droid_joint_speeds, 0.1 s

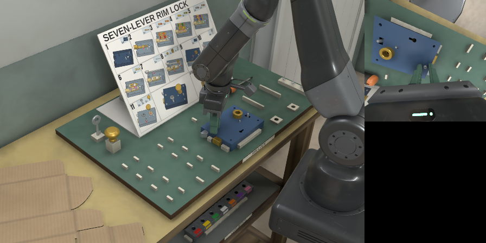R joints -1 35 113 0 32 166, 415 -56 882, -1 0 -100, -25 97 0, 17. Torso joints 479. Base. Camera -36 885 1694, 40 -68 -61, -85 -52 2

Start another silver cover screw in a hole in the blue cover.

[0.00, -0.02, 0.02, 0.00, 0.00, 0.00, 0.80, 0.001, 0.000, 0.000, 0.00]
